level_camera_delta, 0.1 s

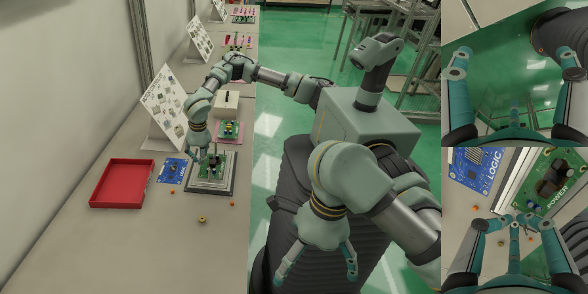R -73 707 839, -1 100 0, 99 1 -12, 8, tips 0 -12 145, 11 6 146, -10 5 146. L 183 512 311, 0 100 0, -7 0 100, 142, tips 0 82 147, 71 -41 147, -71 -41 147. Base. Camera 823, 1 61 79, 100 -1 0

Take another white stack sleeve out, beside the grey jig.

R493475459500500500492t500511494i483491489m516492489 L500500500 B500500500
